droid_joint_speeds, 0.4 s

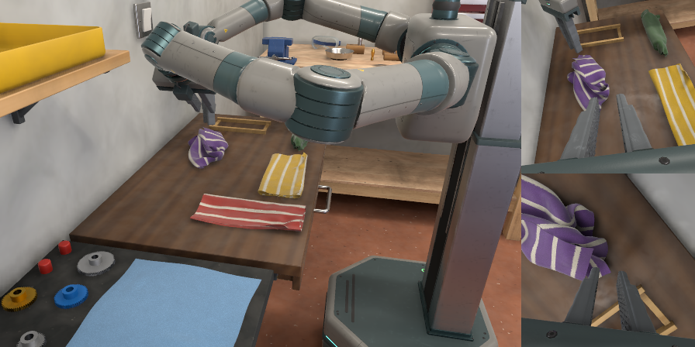R joints 107 13 -121 70 -59 69 8, 712 -56 866, -4 9 -100, 63 -77 -9, 26. L joints 99 61 -90 91 136 -73 -63, 613 263 1018, 0 -74 -67, -100 1 0, 26. Torso joints 597. Base. Camera 279 1210 1333, 18 -88 -45, -98 -20 1

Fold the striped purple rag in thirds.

[-0.08, 0.00, -0.03, 0.02, -0.06, -0.09, 0.02, 0.80, 0.00, 0.00, 0.00, 0.00, 0.00, 0.00, 0.00, 0.80, 0.000, 0.000, 0.000, 0.000]
